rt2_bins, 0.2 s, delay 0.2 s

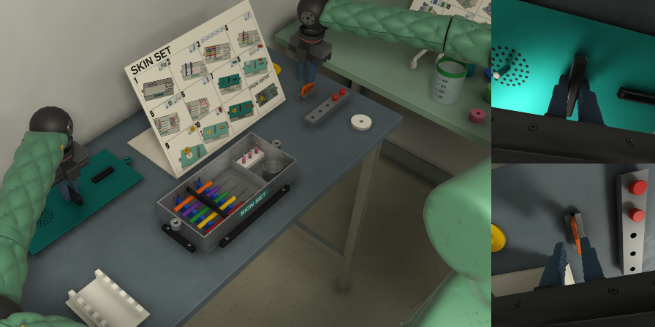R 915 -453 65, 0 0 -100, -98 -20 0, 20. L 940 262 28, 0 0 -100, 19 -98 0, 14. Camera -65 519 1099, 56 -43 -71, -60 -80 1

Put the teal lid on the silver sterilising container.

0 128 128 128 128 128 128 208 128 127 138 128 128 128 255
